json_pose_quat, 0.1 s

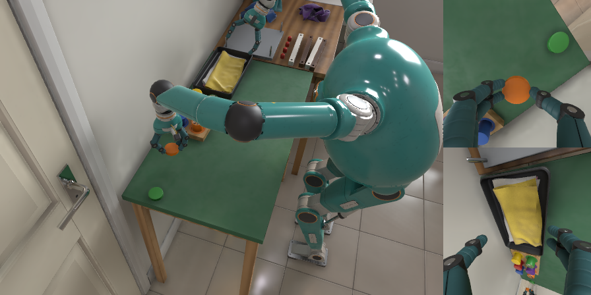R 533 -271 136, 40 32 -86, -92 14 -38, 100, tips 0 -59 146, 12 58 147, -12 57 147. L 584 326 99, -1 0 -100, 71 70 0, 38, tips 0 28 145, 12 -27 147, -12 -28 146. Base. Camera 181 1010 1009, 21 -62 -76, -94 -33 1
{"right": {"position": [0.533, -0.271, 0.136], "rotation": [0.265, -0.657, 0.706, -0.020], "gripper": 0.100, "thumb": [0.000, -0.059, 0.146], "index": [0.012, 0.058, 0.147], "middle": [-0.012, 0.057, 0.147]}, "left": {"position": [0.584, 0.326, 0.099], "rotation": [0.004, -0.385, -0.923, 0.000], "gripper": 0.038, "thumb": [0.000, 0.028, 0.145], "index": [0.012, -0.027, 0.147], "middle": [-0.012, -0.028, 0.146]}, "base": [0.000, 0.000, 0.000]}

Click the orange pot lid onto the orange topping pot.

{"right": {"position": [0.533, -0.271, 0.137], "middle": [-0.012, 0.058, 0.147]}, "left": {"position": [0.580, 0.291, 0.101], "rotation": [0.004, -0.385, -0.923, 0.001], "gripper": 0.024, "thumb": [0.000, -0.005, 0.131], "index": [0.012, 0.000, 0.137], "middle": [-0.012, 0.000, 0.136]}}
